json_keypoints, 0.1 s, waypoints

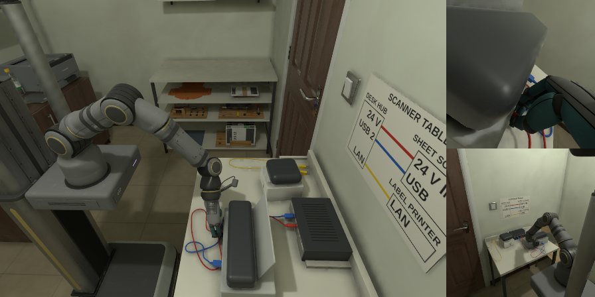R 524 -135 817, 12 -1 -99, -6 -100 0, 5, tips 8 29 104, 19 45 105, 6 48 105. Base. Camera 573 -597 1494, -5 81 -59, 100 4 -2
{"arm": {"points": [509.6, -134.0, 936.4, 524.5, -122.6, 817.2, 523.0, -147.6, 817.3], "thumb": [8.3, 28.9, 104.5], "index": [19.1, 45.5, 105.1], "middle": [5.7, 47.7, 105.2]}, "base": [0.0, 0.0, 0.000]}

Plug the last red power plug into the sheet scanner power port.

{"arm": {"points": [515.1, -133.2, 936.3, 530.9, -123.4, 817.4, 529.7, -143.4, 817.3], "thumb": [20.3, 52.9, 94.5], "index": [17.7, 34.7, 100.4], "middle": [4.7, 37.5, 100.1]}, "base": [-0.6, 0.2, 0.000]}
